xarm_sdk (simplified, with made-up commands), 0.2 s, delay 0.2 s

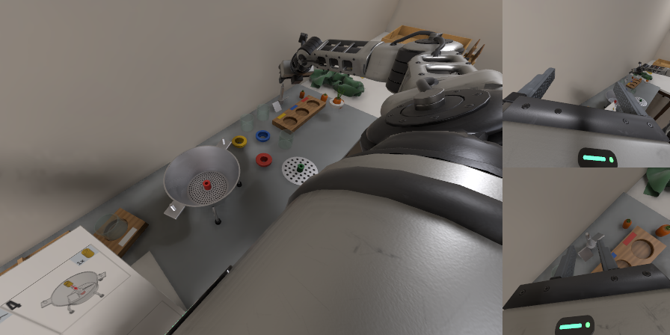R 499 -681 153, 58 -40 -71, -57 -82 0, 40. L 279 340 560, 74 -67 -8, -67 -73 -16, 110. Base. Head -46 52. Camera 92 -54 514, 43 -44 -79, -72 -70 0
right.set_servo_cartesian([499.1, -681.5, 152.6, -179.6, -44.4, -35.2])
right.set_gripper_position(307)
left.set_servo_cartesian([279.5, 339.9, 560.0, -117.6, -79.7, -104.7])
left.set_gripper_position(850)
base.move(0.0, 0.0, 0.0)
head.move(-45.9, 52.1)

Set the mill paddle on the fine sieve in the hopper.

right.set_servo_cartesian([511.6, -692.0, 138.9, -180.2, -44.8, -36.7])
left.set_servo_cartesian([279.3, 339.9, 560.0, -117.5, -79.7, -104.8])
head.move(-45.8, 52.0)
